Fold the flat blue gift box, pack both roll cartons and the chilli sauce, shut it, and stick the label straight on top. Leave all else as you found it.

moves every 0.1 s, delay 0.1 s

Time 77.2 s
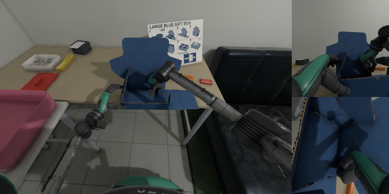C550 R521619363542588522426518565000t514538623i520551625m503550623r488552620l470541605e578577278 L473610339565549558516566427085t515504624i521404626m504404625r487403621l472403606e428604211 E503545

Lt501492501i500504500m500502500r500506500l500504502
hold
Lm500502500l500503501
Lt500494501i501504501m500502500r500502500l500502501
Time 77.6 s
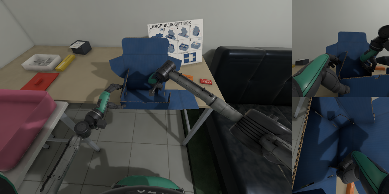C550 R521619363542588522426518565000t515538623i520551625m503550623r488552620l471540605e577577278 L473610339565549558516566427079t515500625i520405625m504406625r487409621l472407608e428604212 E503545

Lt500494500m500502500l500502501
L502501503500501500500i501504501m500502500
L502501504501501501500t500495500r500501500
L502501505t500495500i501505500m500502500r500502500l500501500
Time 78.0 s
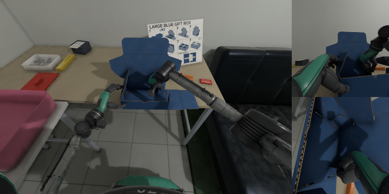C550 R521619363542588522426518565000t515538623i520551625m503550623r488552620l471541605e577577278 L473610339565549559516567427075t515497625i520407626m504408625r487411621l472409609e428604212 E503545

L502500505501500500500t500495500l500501500
L502500505501500500500m500502500r500502500l500501500
L502500505501500500500t500494500i501504500m500502500r500502500l500502500
Lt500493500i501504500m500502500r500502500
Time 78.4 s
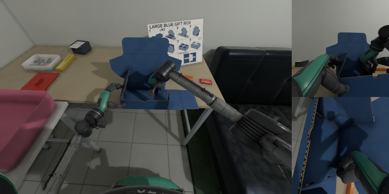C550 R521619363542588522426518565000t515538623i520551625m503550623r488552620l470541605e577577278 L473609340564548560516568428073t515498624i520409625m504410625r487413621l472411609e430604213 E503545

Lt500492500i501505500m500502500r500502500l500502500
Lm500502500r500502500
L502501502500501500500t500492501i501506501m500502500r500502500l500502500
Lm500502500r500502500
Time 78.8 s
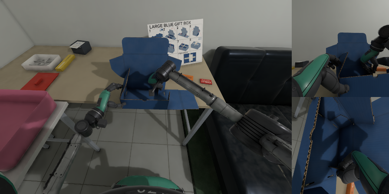C550 R521619363542588522426518565000t515538623i520551625m503550623r488552620l471541605e577577278 L473609340564548560516568429070t515496624i520409625m504412625r487415621l472414609e430604213 E503545

Lt500492500r500502500
hold
hold
L504501502498502505500e491498504
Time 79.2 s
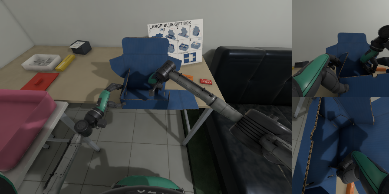C550 R521619363542588522426518565000t515538623i520551625m503550623r488552620l471540605e577577278 L473609340564548560515568429068t515495624i520410626m504414625r487417621l472415609e430604213 E503545

L507500502496504511500t500493500i501506500m500501500l500501500e488498507
L508500502494505516500r500501500e500501508
L510503502493506520500t501493500
L511505502493506522500t501492500i501505500m500502500r500502500l500502500
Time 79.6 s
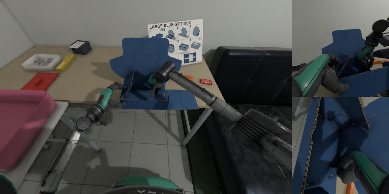C550 R521619363542588522426518565000t515538623i520551625m503550623r488552620l471540605e578577278 L475610340556564552497565424063t515492624i520413625m504414625r487418621l472416609e430605216 E503545

L508506501495504516500i501505500m500503500r500503500e506503508
Lt500493500m500504500l500503500
Lt500493500i501504500r500503500
Lt500493500m500504500l500502500
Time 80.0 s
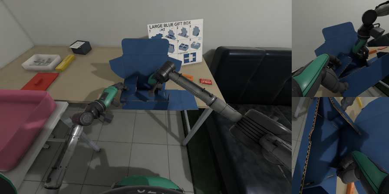C550 R521619363542588522426518565000t515538623i520551625m504550623r488552620l471540605e577577278 L476611340548573548486561422057t515489624i520417625m504416625r487420621l472419609e431605217 E503545

Lt500493500i501504500r500503500l500502500
Li500504500m500504500l500502500
Li500504500l500502500
Lt500493499i500505499m500504499r500502500l500502500
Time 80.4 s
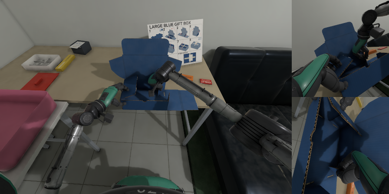C550 R521619363542588522426518565000t515538623i520551625m504550623r488552620l471540605e577577278 L476611340548573548486561422054t515487625i521419625m504418626r487423622l472421609e431606217 E503545

Ll500502500
Li500504500m500505499r500502500l500502500
L501502503t500496499m500503500
Lt500498500i500502500
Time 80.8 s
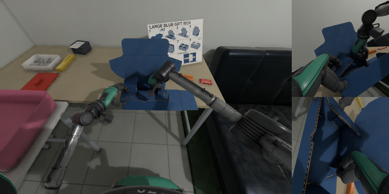C550 R521619363542588522426518565000t515538623i520551625m504550623r488552620l471540605e577577278 L476611340549573548486561422049t515485624i521421625m504420625r487425622l472423609e431606217 E503545

Lt500499500i500501500m500502500
Lt500500501i500499500m500501500
R503513501495500501500 L502502503499501503500
R503512501493500501500 L503503503498504507500t500501500
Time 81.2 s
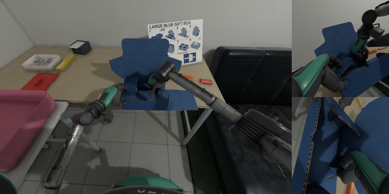C550 R521619363542588522426519565000t515538623i520551625m504550623r488552620l471540605e577577278 L476611340548574548485561422051t515486625i521420625m504420625r487425622l472423609e431606218 E503545

R503512502492500501500 L506505504496508512500
L508506504493511518500
L509507505490514521500t500499500i500501500m501502501r500501500l500501500
R503513500 L508508505487515520500t500501500i500498500m500498500r500498500l500498500
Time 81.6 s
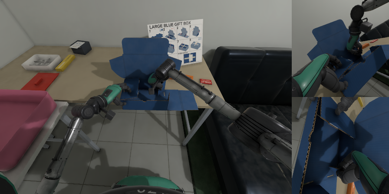C550 R521619364542589520426521564000t515538623i520551625m504550623r488552620l471540605e576576279 L479612340536586536461549422051t515487624i521420625m504420625r487424621l472423609e427605227 E503545

L506509506483515517500r500493500l500492500
L504509506478514511500t500499500i500501500m500501500r500502500l500501500
L502508507475510505500
L501508506473506498500
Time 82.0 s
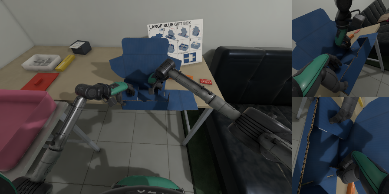C550 R520619364542589520426521564000t515538623i520551625m504550623r488552620l471539605e576576279 L480616340524597505441519422052t516487624i521420625m504421625r487421621l472423609e422601247 E503545

L502508505472503493500e512492534
L501508505472501491500r500503500
L501507505476500492500t499502500i500497500m500496500r500492500l498493501
L500505504486499496500t499503500
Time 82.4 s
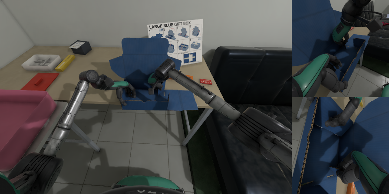C550 R520619364542589520426521564000t515538623i520551625m504550623r488552620l471539605e576576279 L481617340532590470438496421051t516487624i521421625m504421625r487425621l475421609e427598259 E503545

Lt499503500i500497500l497493500
Lr500497500l496497500
Ll495498500
R500502502500500500500 L500501502500500500500l495498500
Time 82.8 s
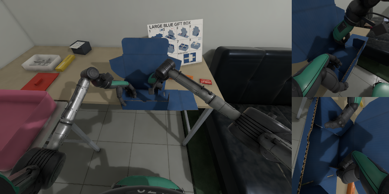C550 R520619364542589520426521564000t515538623i520551625m504550623r488552620l471540605e576576279 L481617340533588467439493421056t515489625i521418625m504418625r487417621l475414609e427597261 E503545

Ll494499500
Lt500499500
Ll495501500
hold
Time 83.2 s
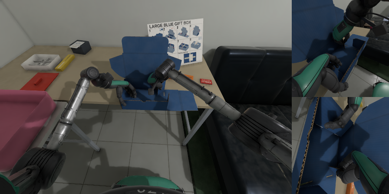C550 R520619363542588521426520564000t515538623i520551625m504550623r488552620l472549609e576576278 L481617339533589467438493422056t515489625i521418625m504418625r487417621l472412609e427597260 E503545

Ll496502500
Lt500501500i500499500m500499500
R501504501498500500500 L499502501503500502500t500506500i500493500m500494500r500494500l497496500
R501507501 L499503501508501506500t500512500i500488500m500488500r500488500l498490498
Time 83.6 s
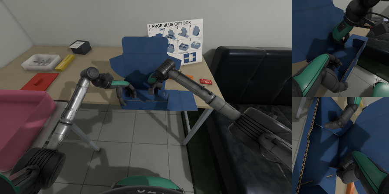C550 R520619363541589520426520564000t515538623i520551625m504550623r488552620l473549609e576576279 L481617339532589468438494422059t515490625i521416625m504416625r487416621l471412609e427597260 E503545

R501508501498500500500 L497504500511503509500t500512500i500488500m500488500r500488500l496490497
R501509500 L495504498512505510500l498494497
L494505498512507509500l499497498
R502508501 L493506498511508509500
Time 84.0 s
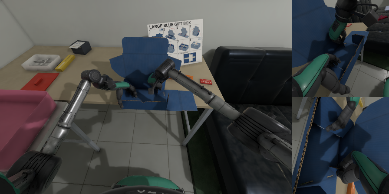C550 R520619364541589520426520564000t515538623i520551625m504550623r488552620l473549609e575576279 L478619339518597482433499426082t515502625i521405625m504405625r487404622l471403606e423598257 E503545

L491506501512513508500l500497498
L488507504512521508500
L487507512511527506500
L488507520509530505500l499498499
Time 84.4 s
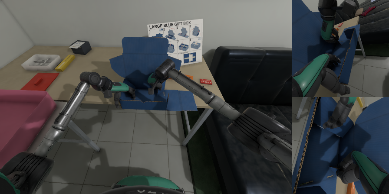C550 R520619364541589520426520564000t515538623i520551625m504550623r488552620l473549609e576576279 L474622341504600496415501447083t515502625i521405625m504405625r488403621l472403606e419595258 E503545

L491507527506529504500l500499500
L493507531504528504500
L495507533502526504500
L497508532500523505500
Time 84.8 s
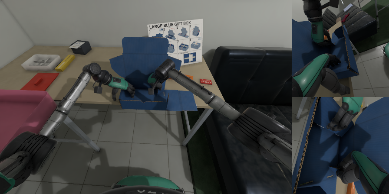C550 R520619364541589520426520564000t515538623i520551625m504550623r488552620l473549609e576576279 L470624353498600503401498485083t515502625i521405625m504403625r488403621l472403606e422587273 E503545

Rm501495498r500499500l498500500 L498511525500518505500
L498514517500512505500
R502508501497500499500 L498516509500506504500
L500514504500502502500
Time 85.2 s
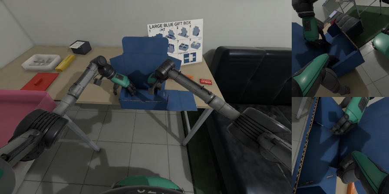C550 R520619364541589520426521564000t515538623i520551625m504550623r488551620l473548609e575576279 L469629360492600503400491504084t515502625i521404625m504403625r487404621l472403606e429580283 E503545

L501510502
L500509501
Lm499500501
hold
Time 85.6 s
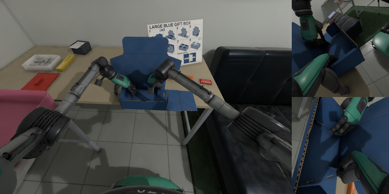C550 R520619364542589519426521564000t515538623i520551625m504550623r488551620l473549609e575576280 L470629361493600504400493505082t515502625i521405625m505405625r487404621l472403606e430580283 E503545

Rt505531484r500499500
R502507500t502516494i500491496m500498499l499500500 Li500499500m499499501
R503505499t500499500i500501500m500500501r500501500l500501500
R504503498m500501500r500502500 Lm498498501
R504501498t500499500i500502500m500502500r500503500l500502500
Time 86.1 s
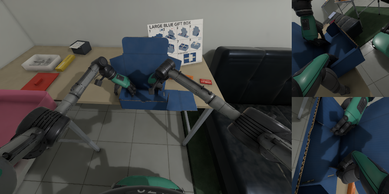C550 R521620363542589519426522563001t515535624i520552625m504551624r488551620l473549609e576576279 L470629360494600504400493505082t515502625i521405625m505405625r487404621l472403606e430580283 E503545

R502497497t500500499i500503500m500502499r500503500l500503500
R500493496t501498499i500504500m500503500r500504500l500504500 Li500498500
R497486495t501492500i500512500m500510500r500510501l499513500 Lm498497502
R495479494t501484500i500516500m500517501r500513501l500519500
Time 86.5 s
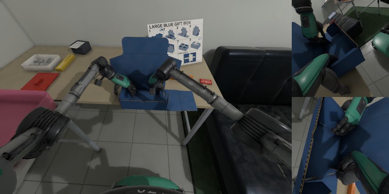C550 R521617360542589518426522563009t515532623i520556625m504555623r488557620l473555609e578576278 L469629360494600504400493505082t515502625i521405626m504405625r487404621l472403606e430580283 E503545

R497475492499503503500t500477500i501518500r500517501l498521500
R503474491498506507500t500480500i501519500m500516501r499518501l501518501
R515480493497511513500t500483500i501519500m500518501r499520501l500521500 Li500501500m497496502
R527488495495516519500t500485501i500519500m500519501r500517501l500517499
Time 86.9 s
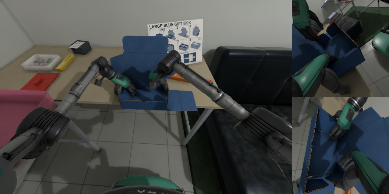C550 R522606356534593514429516569054t515509624i521580625m504576625r488579622l472581610e582575277 L470629360494600504400494505083t515502625i521403625m504405625r487404621l472403606e430580283 E503545

R535496496493520523500t500484501i500516501m500522501r500517500l501515496
R537498496493521524500t500488501i500511501m500518500r500515499l501510496 Lm497495501
R537498496493521524500i500508500r500512499l501508496
R537498496494521524500i500505500r500507500l499507497
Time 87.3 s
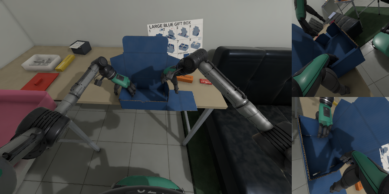C550 R536605353502600500449502586091t515493624i521597626m504600625r488598621l473597606e593580267 L469629360494600504400493505082t515502625i521404625m504405625r487404621l472403606e430580283 E503545

R536499496494521524500 Lm497494501
R536500496494521524500r500501500
R530505497493519525500
R521512499494517527500
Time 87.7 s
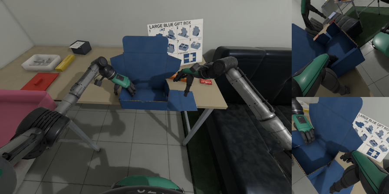C550 R549604351466594496476495597093t515493624i521601626m504601625r488601622l472601604e601584254 L469629360494600504400493505083t515502625i521404625m504405625r487404621l472403606e430580283 E503545

R511521502495515528500 Lm497494501
R504527505495513529500
R499531506495512530500
R497532505496512530500 Lm497493501
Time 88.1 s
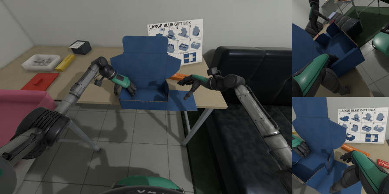C550 R550612352430572500496497600093t515493624i521601626m504601625r488601621l472601604e597592245 L469629360494600504400493505083t515502625i521404625m504405625r487404621l472403606e430580283 E503545

R498525504497510522500
R499512503499505510500
R500503502
Lm496493502
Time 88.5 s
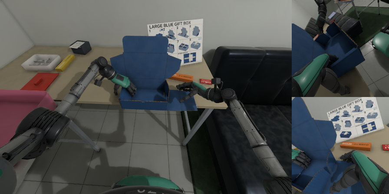C550 R549618353418556505505499600093t515493624i521601626m504601625r488601621l472601604e592596242 L469629360494600504400493505083t515502625i521404625m504405625r487404621l472403606e430580283 E503545

hold
hold
R499501502 Lm496492501
R499502503
hold
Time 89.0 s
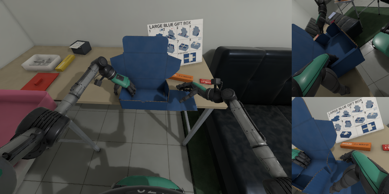C550 R549618353418557505505499600093t515493624i521601626m504601625r488601621l472601604e592596242 L469629360494600504400493505083t515502625i521404625m504405626r487404621l472403606e430580283 E503545

R500501503
Lm497492501
hold
R495502502499500500500 Lm497491500
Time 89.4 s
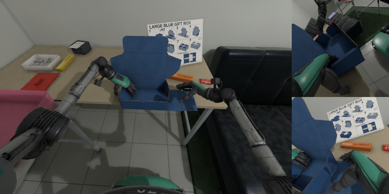C550 R549618354418557505505499600093t515493624i521601626m504601625r488601621l472601604e592596243 L469629360494600504400493505083t515502625i521404625m504405626r487404621l472403606e430580283 E503545

R477501503
R460501505499500499500
R456501505499500499500
R461500504
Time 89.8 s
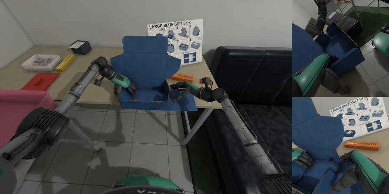C550 R536618354418557504505500600093t515493624i521601626m504601625r488601621l472601604e588597245 L469629360494600504400493505084t515502625i521404625m504403625r487404621l472403606e430580283 E503545

R465500503
R464501503 Lm497493501
R464501503i501500499
R470501503i501501499 Li499501500m498493501
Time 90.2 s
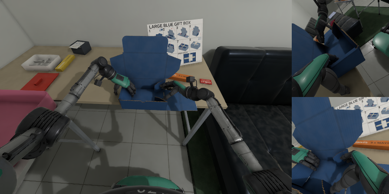C550 R522618355418557504505500600092t514493624i520600626m504601625r488601621l472601604e581599247 L469629360494600504400493505084t515502625i521404625m503403625r487404621l472403606e429580283 E503545

R490501502i501502499
R513501501 Lm499495502
R537501499i500504499
R551501498
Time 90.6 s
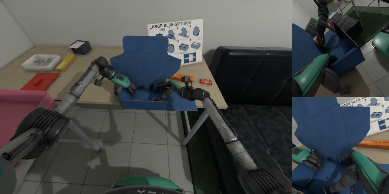C550 R525618355418557504505500600091t515493625i521597627m504601625r488601621l472601604e583599246 L470629360494600504400494505084t515502625i521403625m503402625r487404621l472403606e430580283 E503545

R556501494498501502500i500505498
R552500486496502505500i500502499 Li500502501m499496501
R538499466492506511500
R523498448487510518500i500502499 Lm499496501
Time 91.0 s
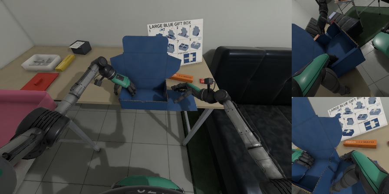C550 R545617347414551505509506599092t515493624i521598627m504601625r488601621l472601604e593597237 L470629360494600504400494505084t515502625i521404626m504403625r487404621l472403606e429580283 E503545

R513497437484511522500 Li500502500m499496501
R509496435483511523500 Lm499496501
R508498435483512523500
R506504440485511521500 Lm499497501
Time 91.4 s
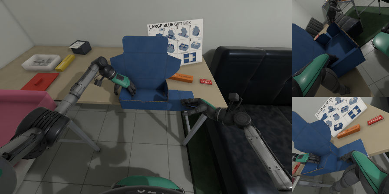C550 R550615321404525512520533592091t515493624i521597627m504601625r488601621l472601604e595596208 L470629361494600504400494505083t515502625i521404625m504403625r487404621l472403606e430580283 E503545

R501522461490507515500
R495540483494503508500
R492551498 Li501501500m500497501
R492548506 Lm500498501
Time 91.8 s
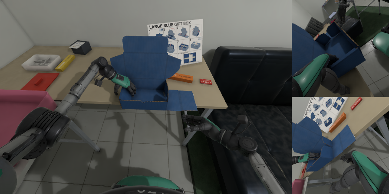C550 R549628311402513517521544587091t515493624i521597627m504601625r488601621l472601604e588597198 L470629361494600505400494505083t515502625i521404625m504403625r487404621l472403606e430580283 E503545

R494534517
R496517528500500500500
R499504535 Li500501500
R500499533 Lm500498502
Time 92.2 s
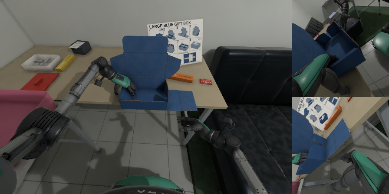C550 R547637321402511516520544588091t515493624i521597627m504601625r488601621l472601604e585602209 L470629361494600505400493505083t515502625i521404625m504403625r487404621l472403606e430580283 E503545

R500498520
R500499507 Lm499499502
R500500501
hold
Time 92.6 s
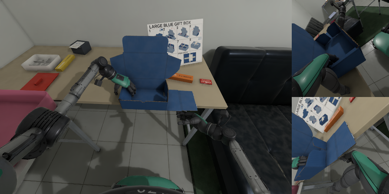C550 R547636326402512517520544587091t515493624i521597627m504601625r488601621l472601604e585602213 L470629361494600505400494505083t515502625i521404625m504403625r487404621l472403606e430580283 E503545

R500497501t500503500m500496500r500496500l500497501
R499482501t500504500i500502499m500495500r500495500l500496502 Li499501501
R499467502501498498500t500504500i500502499l500498501
R499461503507493494500i500503498l500501500
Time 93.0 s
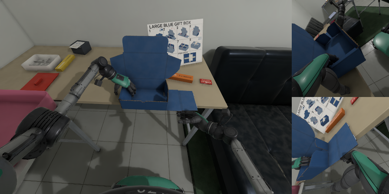C550 R547630325402513516520544588084t515497625i520595627m504597625r488597621l472598606e588601212 L470629361494600505400494505083t515502625i521404626m504403625r487404621l472403606e430580283 E503545

R500463506513488490500l500499500 Li500501500
R501469510518483487500
R501475514522481485500t500503500i502507498m500499500
R501480517524481485500t500512501i502502499m500496500 Lm500499502
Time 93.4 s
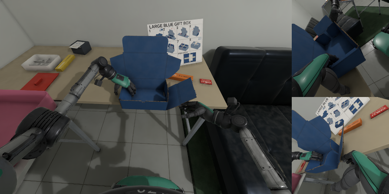C550 R547617328404529500506519598083t515498625i519596627m504596625r488597621l473594607e593599219 L470629361494600505400494505083t515502625i521404626m504404625r487404621l472403606e429580283 E503545

R500482519524481486500t500521501i501497501m500494500
R497483520524481486500t501524500i501493501m500494500 Li500500499m500499501
R495483521524481487500t500490499i501502497m500503500
R493483521525481488500i502506496
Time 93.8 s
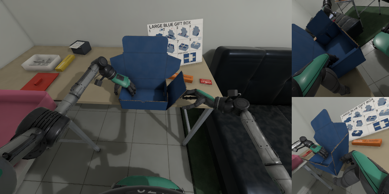C550 R547611335414550489480486597058t516518626i520589628m504591625r488597621l473594607e594597233 L470629361494600505400494505083t515502625i521404625m504404625r487404621l472403606e429580283 E503545

R490483521526481488500t499480499i502509495 Lm500500501
R487484520526482488500i502507497
R485487520527483489500i501505498
R483492518527485489500i501504500 Li500500501
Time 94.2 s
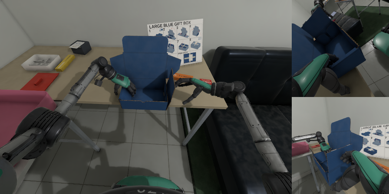C550 R542605343427568490452459577084t515498625i522598623m504596625r488597621l473594607e591594248 L470629361494600505400493505083t515502625i521404625m504404625r487404621l472403606e429580283 E503545

R481496516528486488500i500502501
R480500514528486486500
R479504513527487485500i500500501 Lm499500502
R478509511526488483500i500500501
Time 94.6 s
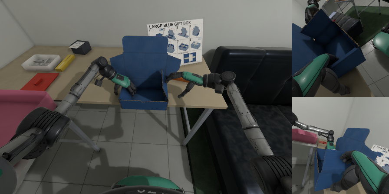C550 R535604349442581507430446546084t515498625i521597624m504596625r488597621l473594607e587592256 L470629361494600505400493505083t515502625i521404626m504403625r487404621l472403606e429580283 E503545

R479514510525489481500
R482518510524491479500
R486522510522492477500i500499500
R493525511518493474500
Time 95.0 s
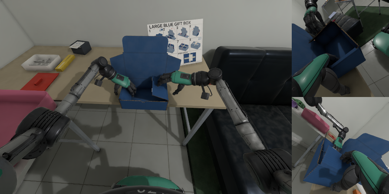C550 R529611354465589530411459518084t515498625i521598625m504596625r488597621l473594607e585592258 L470629361494600505400494505083t515502625i521404626m504404625r487404621l472403606e430580283 E503545

R500525511512493470500 Lm500501502
R505519510506494468500
R506511509503496467500i500498501
R508507508504497467500i500496501
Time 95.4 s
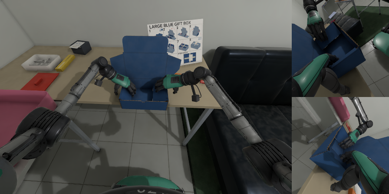C550 R531619358502592540400499507085t515498625i521599625m504596625r488597621l473594607e585587265 L470629361494600505400494505083t515502625i521404626m504404625r487404621l472403606e430580283 E503545

R508505507505498469500
R506503505504499481500i499494501
R502501503501500493500
hold
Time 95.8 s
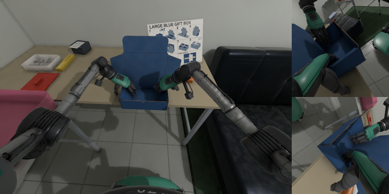C550 R534620360527585544404527505084t515498625i521598625m504596625r488597621l473594607e585583269 L470629361494600505400494505084t515502625i521404626m504403625r487404621l472403606e430580283 E503545

Ri499495501
R501501501501500500500i500494501 L498507499500500504500
R500501501502500499500 L499500499506501506500
R500502500504499498500 L500492499513501508500m500502501
